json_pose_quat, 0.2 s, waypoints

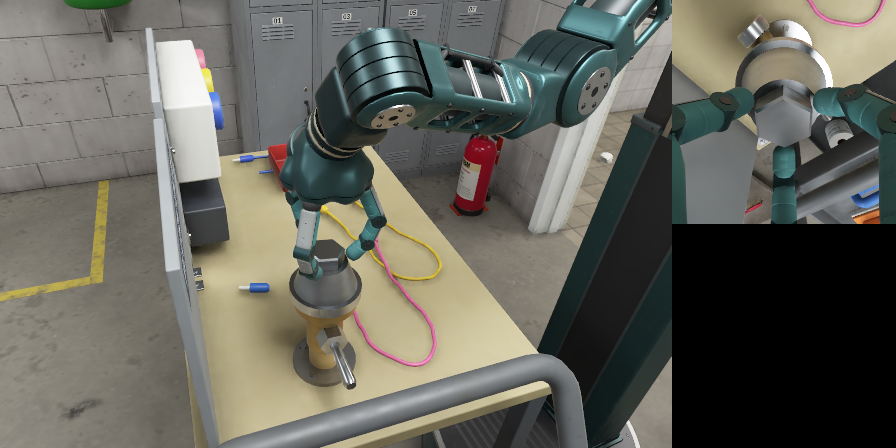R 610 38 206, 0 0 -100, -27 96 0, 49, tips 0 -33 152, 28 16 152, -29 16 152. Camera 782 454 583, -32 -73 -60, -92 39 3
{"arm": {"position": [0.610, 0.038, 0.206], "rotation": [0.000, -0.136, 0.991, -0.001], "gripper": 0.049, "thumb": [0.000, -0.033, 0.152], "index": [0.028, 0.016, 0.152], "middle": [-0.029, 0.016, 0.152]}}

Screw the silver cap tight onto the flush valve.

{"arm": {"position": [0.609, 0.038, 0.206], "rotation": [-0.001, -0.531, 0.847, 0.000], "gripper": 0.040, "thumb": [0.000, -0.026, 0.153], "index": [0.022, 0.013, 0.152], "middle": [-0.023, 0.013, 0.153]}}
